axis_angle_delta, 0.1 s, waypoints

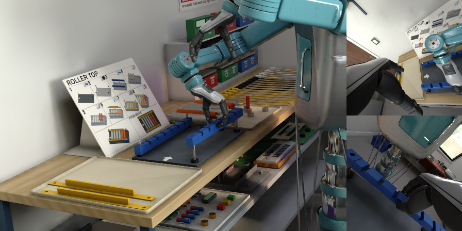R 413 -43 91, 0 -3 -100, -85 52 -1, 19, tips 16 34 124, 21 68 124, 5 69 124. L 412 89 336, 0 0 -100, -100 0 0, 96, tips 15 12 123, 21 -106 124, 4 -106 125. Base. Camera 516 1801 623, 2 -97 -26, -100 0 -8

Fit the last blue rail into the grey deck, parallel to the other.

right position: 0.1 0.1 0.3; rotation: 0.00 0.00 1.00 1.5; gripper: 0.5; thumb: 0.2 1.4 -0.4; index: -0.1 -0.8 -0.1; middle: 0.0 -0.4 -0.1
left position: 0.0 0.0 0.0
base: 0.0 0.0 0.0
